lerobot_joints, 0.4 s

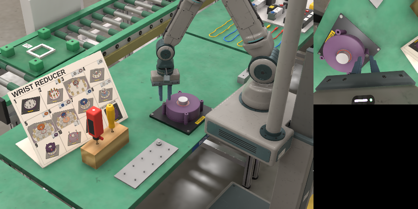R joints -19 26 12 130 -12 26 83, 388 189 94, 0 0 -100, 66 75 0, 23. Torso joints 601. Base. Camera -561 1339 1152, 53 -61 -59, -76 -65 0
{"j1.pos": -19.3, "j2.pos": 25.7, "j3.pos": 12.2, "j4.pos": 129.8, "j5.pos": -12.5, "j6.pos": 25.6, "j7.pos": 82.6, "grip.pos": 20, "t1.pos": 600.6, "forward.pos": 0.0, "left.pos": 0.0, "turn_left.pos": 0.0}

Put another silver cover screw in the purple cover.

{"j1.pos": -4.1, "j2.pos": 19.4, "j3.pos": 12.8, "j4.pos": 136.8, "j5.pos": -10.4, "j6.pos": 24.6, "j7.pos": 66.9, "grip.pos": 20, "t1.pos": 600.5, "forward.pos": 0.0, "left.pos": 0.0, "turn_left.pos": 0.0}
